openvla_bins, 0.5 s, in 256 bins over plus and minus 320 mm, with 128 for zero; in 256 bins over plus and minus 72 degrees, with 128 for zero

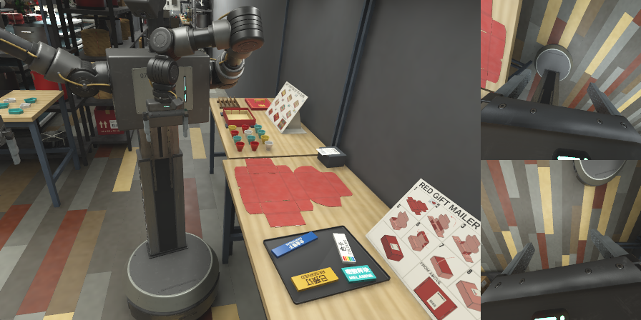R -651 6 742, -6 87 48, 91 -15 39, 110. L -243 -83 957, -6 87 48, -91 15 -39, 110. Base. Camera 787, 6 -88 -48

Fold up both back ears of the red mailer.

128 128 128 128 128 128 255 128 128 128 128 128 128 255 161 128 128
